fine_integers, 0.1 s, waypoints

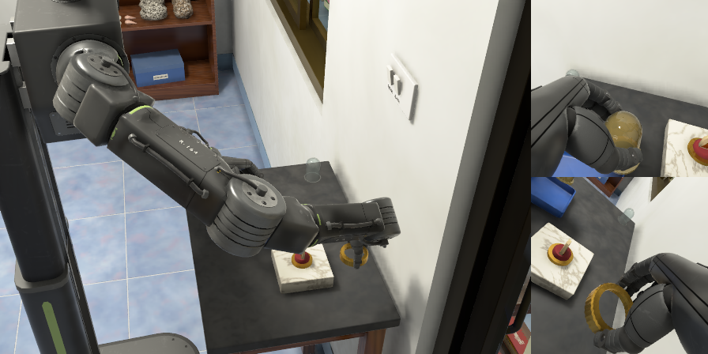R 528 -249 159, 0 0 -100, 23 97 0, 49, tips 13 9 105, 18 71 105, 3 70 105, -11 62 102, -23 65 92. L 376 2 144, 39 -56 -73, -82 -57 0, 33, tips 13 -15 104, 17 -60 105, 3 -61 106, -11 -57 102, -23 -56 92. Base. Camera 127 -1109 1088, 19 76 -62, 97 -24 0
52758,-24930,15927,3573,31179,-30,4889,1293,884,10451,1802,7083,10523,347,6982,10533,-1058,6244,10212,-2321,6470,9170,37631,211,14430,23381,-12340,9249,3274,1284,-1543,10438,1744,-6010,10519,281,-6143,10552,-1088,-5694,10217,-2312,-5612,9196,0,0,0

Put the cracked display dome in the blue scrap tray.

52784,-24957,15884,3571,31175,-28,3412,1547,4342,9544,1726,5023,10215,392,5759,10318,-1023,6035,10171,-2316,6456,9170,35141,4324,9230,23708,-11891,9497,1838,1252,-3842,9839,1680,-4768,10228,331,-5304,10331,-1047,-5453,10137,-2308,-5651,9194,25,-96,4
